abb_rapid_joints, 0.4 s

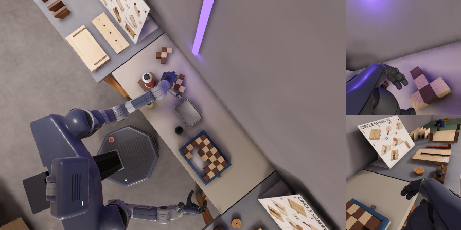R joints -26 -16 53 122 16 -56 56, 438 -353 135, 62 34 -71, 48 -88 0, 74, tips 15 2 124, 24 91 126, 6 91 125, -10 41 66, -21 40 59. L joints 19 25 -16 92 -16 -87 39, 538 318 89, 2 -2 -100, -71 -71 0, 46, tips 15 -16 124, 24 -77 126, 6 -77 125, -10 -40 66, -21 -39 59. Torso joints 609. Base. Camera 427 15 1457, 3 9 -100, 93 -36 0
T_ROB_R: MoveAbsJ [-26.0,-16.3,52.6,121.8,16.1,-55.7,56.4], vmax, fine, tool0;
T_ROB_R: g_MoveTo 73.8;
T_ROB_R: Set_thumb [14.5,2.5,124.4];
T_ROB_R: Set_index [23.8,91.1,125.6];
T_ROB_R: Set_middle [6.1,91.4,125.2];
T_ROB_R: Set_ring [-10.1,40.6,65.8];
T_ROB_R: Set_little [-21.3,39.5,59.4];
T_ROB_L: MoveAbsJ [18.9,24.8,-15.9,92.0,-16.1,-86.7,39.5], vmax, fine, tool0;
T_ROB_L: g_MoveTo 45.8;
T_ROB_L: Set_thumb [15.0,-16.4,124.4];
T_ROB_L: Set_index [24.1,-77.1,125.8];
T_ROB_L: Set_middle [6.0,-77.4,125.4];
T_ROB_L: Set_ring [-9.7,-40.2,65.6];
T_ROB_L: Set_little [-21.3,-39.4,59.3];
Set_torso [609.2];
Set_base [0.0,0.0,0.0];

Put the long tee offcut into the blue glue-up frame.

T_ROB_R: MoveAbsJ [-9.7,-24.5,39.9,123.6,2.2,-43.6,81.0], vmax, fine, tool0;
T_ROB_R: g_MoveTo 73.9;
T_ROB_R: Set_thumb [14.5,2.7,124.4];
T_ROB_R: Set_index [23.8,90.6,125.6];
T_ROB_R: Set_middle [5.6,91.3,125.2];
T_ROB_R: Set_little [-20.9,39.6,59.5];
T_ROB_L: MoveAbsJ [19.0,24.0,-16.3,89.7,-17.9,-84.5,40.1], vmax, fine, tool0;
T_ROB_L: g_MoveTo 46.0;
T_ROB_L: Set_thumb [15.2,-16.7,124.4];
T_ROB_L: Set_index [24.0,-77.2,125.8];
T_ROB_L: Set_middle [6.0,-77.4,125.3];
T_ROB_L: Set_ring [-9.7,-40.2,65.2];
T_ROB_L: Set_little [-20.8,-39.5,58.5];
Set_base [-0.1,-0.1,0.0];
